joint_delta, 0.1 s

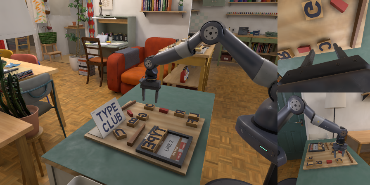R joints 42 62 53 0 64 -100, 503 -403 80, 0 0 -100, 84 -54 0, 66. Torso joints 507. Base. Camera 781 550 540, -20 -90 -39, -98 21 2

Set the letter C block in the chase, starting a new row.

R506510490496499493500 B500500500
